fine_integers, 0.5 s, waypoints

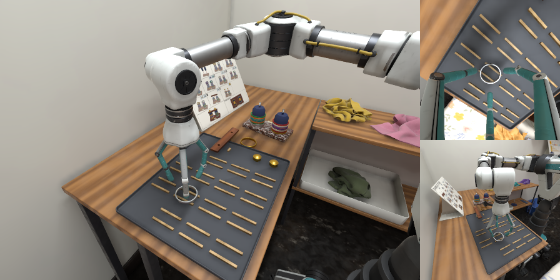R 538 72 63, 0 0 -100, -98 -18 0, 74, tips 0 -43 199, 37 22 199, -38 22 200. Camera 270 390 485, 42 -71 -56, -85 -52 1
53784,7178,6344,24131,-20081,24,7376,0,-4256,19896,3740,2183,19912,-3805,2202,20005

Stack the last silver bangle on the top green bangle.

53730,7276,2425,24126,-20085,29,7261,0,-4167,19897,3652,2145,19913,-3649,2103,19953
